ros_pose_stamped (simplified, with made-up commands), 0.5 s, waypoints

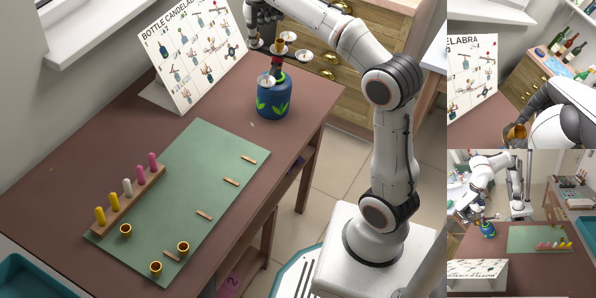R 551 -346 1059, 1 0 -100, 9 -100 0, 11, tips 19 42 178, 24 85 178, 9 63 100, -14 59 89, -31 58 80. Camera 187 834 1934, 24 -62 -75, -93 -37 1
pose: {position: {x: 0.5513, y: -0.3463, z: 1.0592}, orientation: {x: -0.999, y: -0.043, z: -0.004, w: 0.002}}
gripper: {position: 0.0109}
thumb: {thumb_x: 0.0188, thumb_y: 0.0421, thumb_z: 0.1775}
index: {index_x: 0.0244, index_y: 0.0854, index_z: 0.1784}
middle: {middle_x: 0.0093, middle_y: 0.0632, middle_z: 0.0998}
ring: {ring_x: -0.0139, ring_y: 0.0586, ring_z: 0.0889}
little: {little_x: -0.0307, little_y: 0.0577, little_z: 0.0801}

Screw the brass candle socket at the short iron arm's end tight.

pose: {position: {x: 0.5522, y: -0.3454, z: 1.0595}, orientation: {x: -0.999, y: -0.043, z: -0.005, w: 0.002}}
gripper: {position: 0.0175}
thumb: {thumb_x: 0.0166, thumb_y: 0.0384, thumb_z: 0.1765}
index: {index_x: 0.0269, index_y: 0.0908, index_z: 0.1783}
middle: {middle_x: 0.0093, middle_y: 0.0631, middle_z: 0.0998}
ring: {ring_x: -0.0140, ring_y: 0.0585, ring_z: 0.0886}
little: {little_x: -0.0303, little_y: 0.0577, little_z: 0.0801}
